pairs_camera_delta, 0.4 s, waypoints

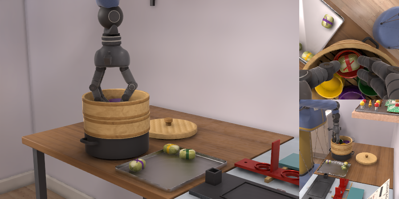R -113 6 1284, 2 97 22, -99 -2 15, 35, tips 0 -30 176, 15 27 178, -15 28 178. Base. Camera 471, -1 -98 -22

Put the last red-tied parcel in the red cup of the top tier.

position x=+0 y=+0 z=+0 rotation rx=+0.0 ry=+0.1 rz=+0.2 grip=-7 thumb thumb_x=+0 thumb_y=+2 thumb_z=+0 index index_x=+0 index_y=-4 index_z=+0 middle middle_x=+0 middle_y=-5 middle_z=+0 | base forward=+0 left=+0 turn_left=+0.0
